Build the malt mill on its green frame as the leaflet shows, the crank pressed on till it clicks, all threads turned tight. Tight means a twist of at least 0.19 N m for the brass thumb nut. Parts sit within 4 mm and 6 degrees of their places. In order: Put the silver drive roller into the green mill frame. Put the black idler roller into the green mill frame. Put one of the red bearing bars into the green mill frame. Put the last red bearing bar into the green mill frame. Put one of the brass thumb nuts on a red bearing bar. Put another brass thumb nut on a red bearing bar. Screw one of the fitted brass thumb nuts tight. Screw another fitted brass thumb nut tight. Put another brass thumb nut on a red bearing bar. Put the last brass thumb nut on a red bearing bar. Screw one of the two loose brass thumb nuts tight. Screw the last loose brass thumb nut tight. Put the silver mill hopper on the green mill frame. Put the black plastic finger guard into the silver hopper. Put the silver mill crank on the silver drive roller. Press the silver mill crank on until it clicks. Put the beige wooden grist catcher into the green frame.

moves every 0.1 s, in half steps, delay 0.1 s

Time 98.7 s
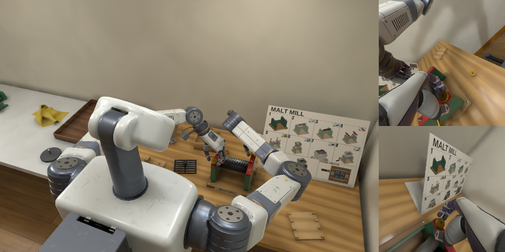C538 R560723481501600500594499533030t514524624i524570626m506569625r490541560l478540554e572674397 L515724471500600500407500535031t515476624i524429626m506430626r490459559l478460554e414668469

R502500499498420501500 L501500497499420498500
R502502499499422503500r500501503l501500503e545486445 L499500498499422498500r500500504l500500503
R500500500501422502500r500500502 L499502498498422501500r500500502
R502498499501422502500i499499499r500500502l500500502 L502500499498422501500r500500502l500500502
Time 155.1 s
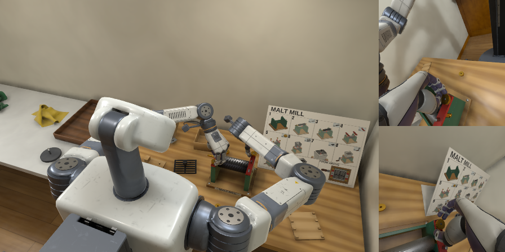C538 R560724482500600501586499551030t515524624i524569625m507570625r490540566l479539560e576671394 L517724470501600500445500584000t505448616i523442625m506443624r490457556l478458550e430667466

R495500503498500501500 Li498517494m499515492
Lt513487495m498516492
Li496517493
Lt512486494i495517493m498517492
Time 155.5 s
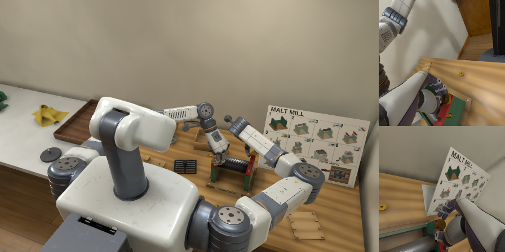C538 R559724482499600500586500551030t515524624i524569625m507570625r490540566l479539560e575671394 L517723470501600500445501584000t505447617i526443625m504443625r490457556l478458550e430667466

hold
Rt500498500i500502500m500502500 L490500510t513487494i495515493l500500501
L490494510t511499500i497507497m503508495r500502502l500500502
L490488510t509518506i500493500m504494499r500504505l501503504e498486505
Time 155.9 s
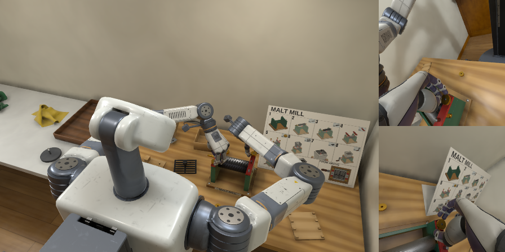C538 R559724482499600500586500551033t515523624i524570625m507571625r490540566l479539560e575671394 L517723470501600500445500584000t504448617i524443625m503443626r490457556l478458551e430667466

L490482510t509529507i501486500m503486499r500501506l501502505e497480506
R498498501 L492482507t507530507i501487500r500501505e496484505
Lt504521503i499491500l500500502
Lt502507501i499497500r500500502l500500502
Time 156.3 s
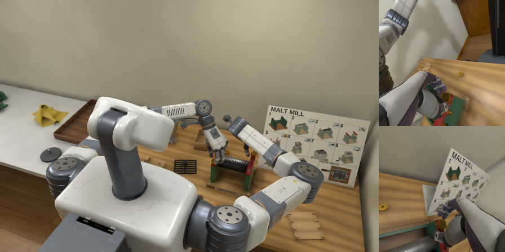C538 R559724482500600500586500551034t514522624i524571625m507572625r490540566l479539560e575671394 L515720471501600500445500583033t514477624i525429625m506430625r490460563l478460556e429664467

Lt501501500i499500500r500500502
Lt500498500r500500502l500500502
Lr500500502
hold
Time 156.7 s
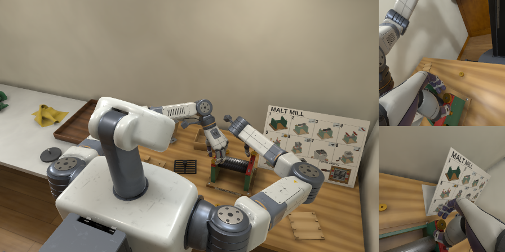C538 R559724482500600500586500551034t514522624i524571625m507572625r490540566l479539560e575671394 L516720471500600500445500583034t515478625i524429625m506429625r490460565l478460558e429664467

Lr500500501l501500501
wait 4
Ll500501500
hold
R502500499
R503500496
hold
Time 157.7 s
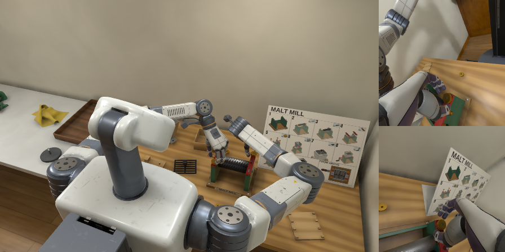C538 R559724482500600500586500551034t514522624i524571625m507572625r490540566l479539560e576671394 L516720471500600500445500583034t515478625i524429625m506429625r490460566l479461559e429664467

hold
hold
R497500499500502500500 L498500501500502500500
R498500497500506500500
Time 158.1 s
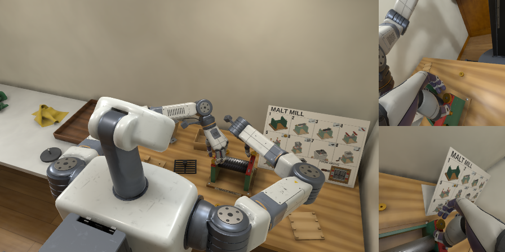C538 R559724481500600500586500550034t514522624i524571625m507572625r490540566l479539560e576671394 L516720471500600500445500584034t515478625i524429625m506429625r490460566l479461559e429664467

R498500497500514500500 L500502500500490500500
R500500496500524500500 L500506500500470500500
R500500496498544501500 L498510501500438500500
R500500496498558501500 L498510501500412500500e422486516
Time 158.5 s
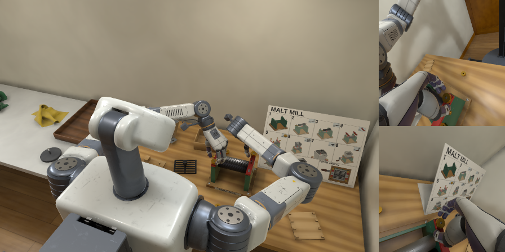C538 R560724480499600500594501534034t514522624i524571625m507572625r490540566l479539560e573672397 L516721471500600501428499570034t515478625i524429625m506429625r490460566l479461559e423665468

R498500497500548500500 L498508501500408500500e433468514
R500500496499532498500 L500506500499416498500e454452512
R503500496498518501500 L501506497499428498500
R502500499498510501500 L501506497497442499500
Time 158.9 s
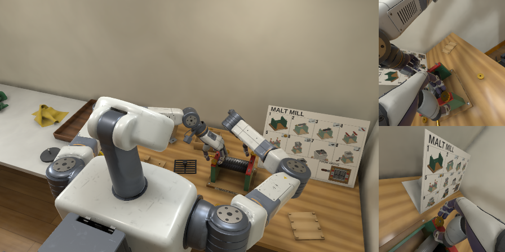C538 R559724480499600500600501508034t514522624i524571625m507572625r490540566l479539560e568673401 L515723472500600501401499517034t515478625i524429625m506429625r490460566l479461559e413657471

L500506500497460499500
L500504500500480500500
hold
hold
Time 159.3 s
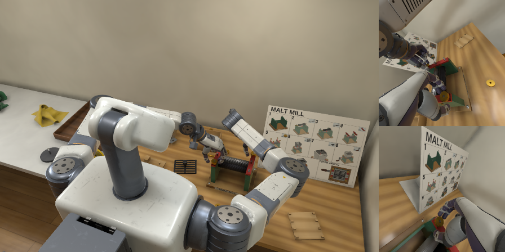C538 R559724480499600500600501506034t514522624i524571625m507572625r490540566l479539560e567673402 L515724471500600500400500499034t515478625i524429625m506429625r490460566l479461559e412654471

hold
Rt501505500i500496500m500495500 L500502500t500494500i500505500m500504500
R500502500
Rm500495500 Li500506500m500504500
R500502500500502500500t500503500i500501500m500495500 Lt500495500i500506500m500504500
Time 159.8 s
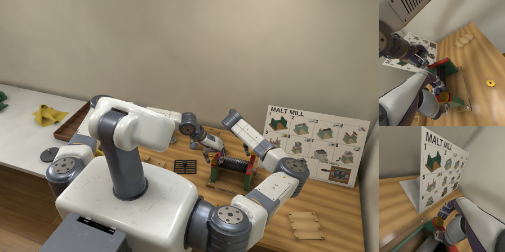C538 R559724480499600500600501507026t515527624i524568625m507567625r490540566l479539560e567673402 L515724471500600500400500499025t515473625i524433626m506432625r490460566l479461559e412654471

Rt500503500m500495500 L500500500500502500500t500495500i500506500m500504500
R500500500500502500500t500503500m500495500 L500500500500504500500t500498500i500500499m500504501
R498500501500512500500t500503500m500500499 L500502500500514500500t500501499m500505500
R498500501500524500500t500503500i500501500m500501499 L500502500500524500500t500491498i499507499m500502499
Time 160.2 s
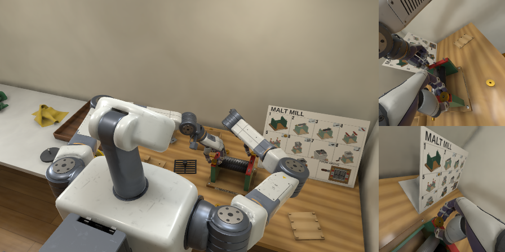C538 R560724480499600500600501505022t515529624i524569625m507564626r490540566l479539560e567674402 L515724471500600500400500501021t515471625i524435626m506436626r490460566l479461559e412655471

R497500502500530500500t500504499i499498500m500496499 L498500501499530498500t502478493i498513497m500507496r500500497l500499498
R498500501500530500500t501511497i499494499m499490498r500500497l500500498e478496519 L498500501500530500500t502477493i498513497m500507496l501500497
R498500501500530500500t502512496i499493499m499489497l501500497 L498500501500530500500t502477492i498513496m500509496r500500497l501499497
R498500501500530500500t502513496i499493499m499490496r500500497 L500500500500530500500t501477491i498515495m500510496r500500497l501499498
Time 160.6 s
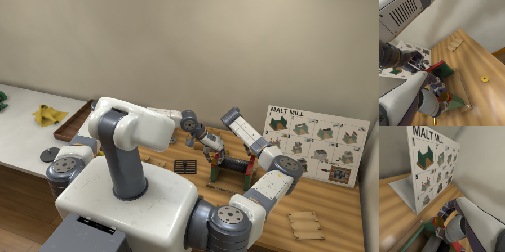C538 R559724480499600500599501484018t514532624i523567625m506563626r490540564l478539559e562673406 L515724471500600500402500522017t516469624i524436626m506437625r490460563l479461557e413659471

R498500501500532500500t503517494i499493498m500490495r500500497l501501497 L500500500500530500500t500475490i498516494r500500497l500500498
R498500501500532500500t505519493i499491497m500488495r500500497 L500500500500532500500t500472489i497518494m500511495r500500497l500500498e521510497
R498500501500530500500t506522491i499490497m500487494r500500497l500500498 L500500500500532500500t499470487i497519493m500512494r500500497l500500498
R498498501500528500500t508525490i498489497m499485493r500501497l500500498 L499500498500530500500t498468486i496520492m500512494l500499498
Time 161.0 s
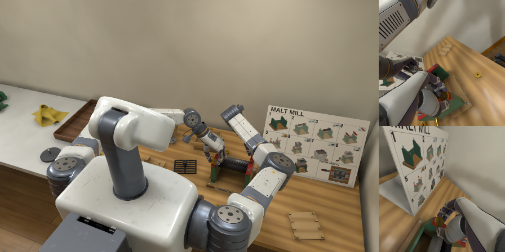C538 R559724480499600500593501462016t512534623i524566625m507562625r490540561l479540555e557674410 L516724472500600500410500543016t519468624i524436626m506439624r490460560l479460554e417662470

R498498501500522500500t509527488i497487496m499483492l500500498e484490516 L499500498500522500500r500499497l500499498
R499498503502516499500m499485493r500501497l500501498 L499500498500516500500t496469486m500511495l500499498
R503496505502512499500t509528488i498483495m499486494r500501498l500501498 L499500498501512502500
R503496505502510499500e492486511 L499500498501512502500t494469486r499499499l500499499
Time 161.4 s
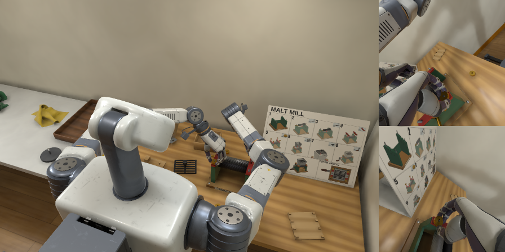C538 R559724480499600500586501449012t512536622i523567625m507558624r490541558l478540553e554673412 L516724472500600500416500555015t521468624i523436626m506439624r490459557l478459552e419664469

R500500500500498500500e502502499 L500500500500498500500
Rt511528487i497483494r500501499l500501499e504508495
Lt492469486m500510496r500498499
Rt511528487i496477492m500497500r499501499
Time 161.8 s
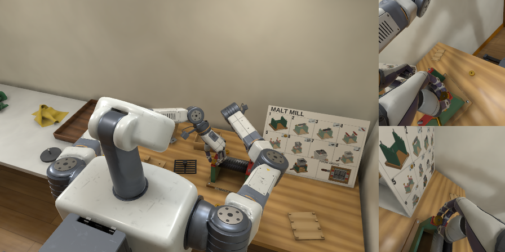C538 R558724479499600500586501449006t512538622i525568625m505549621r490542556l478541551e554673412 L516724472500600500416500554015t521468624i523436626m506439624r490458556l478458551e419664469

R504500503
R505500504 Lt496477491i499516495m500508497
R507500508500508500500e492488507 Lt497492498i500506499m500503499
R509498511501516502500i495476491m500499499r500501500e485480515 Lt500501500i500499500m500499500r500501500
R509498511503524501500e480480518 Lt500503500i499497500m500497500
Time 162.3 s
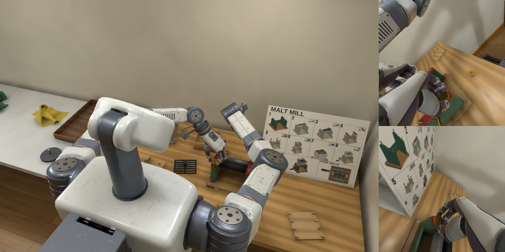C538 R558724480499600500584501446005t512538623i525568625m505549622r489542556l478542551e553672413 L516724472500600500416500554017t521469624i524435626m505439625r490457556l478458551e419664469

R509498509502526499500t513528486e479480516 Lt499505500i499495500m500495500
R509498509502518499500 L501502502t496507500i500495499m501493500r500500503l500502504
R509498509502508499500 Lt495505500i501498499m501493500r500501504l500501503
Lm501497500r500502507l501502505
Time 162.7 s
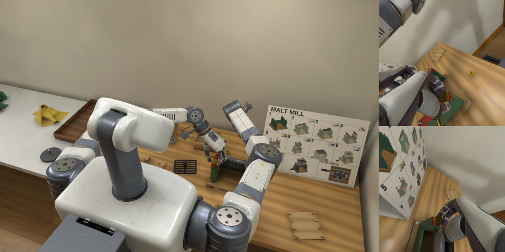C538 R558724480499600500576501435005t511539622i522568625m505551622r490543556l478542551e550670415 L515724471500600500416500555029t519475624i523430626m505432625r490458558l478459553e419664469

Ll500500503
Lt499500500r500500504l500500503
Rt515527487m500498500 Lt499500500m500501501r500500502l500500502
L503504505r500500502
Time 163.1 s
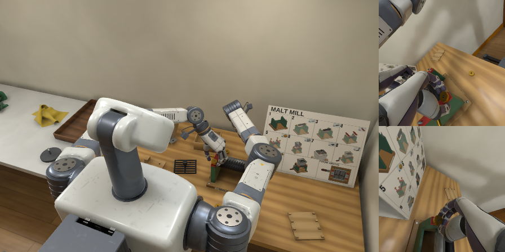C538 R558724480499600500575501434005t511539622i522568625m505551622r490543556l478542551e550670416 L515724471500600500416500555031t516476624i524430625m506430625r490459564l478460557e419664469

Ll501500501
L505504504r500500501l501500501
Lr500500501
Rt516527486i499475490
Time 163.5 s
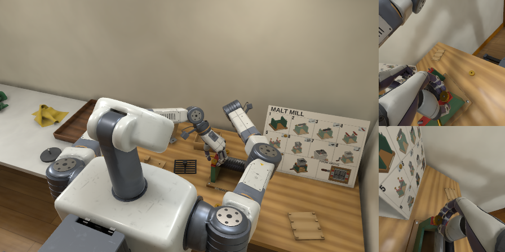C538 R558724480499600500575501434005t511539622i522568625m505551623r490543556l478542551e550670416 L516724472500600500416500555031t515476624i524430625m506431626r490460566l479460559e420664469

Ll500501501
R502504503500500500500t507526487i499481494m500492494
hold
Rt507527487i497479494m500492496
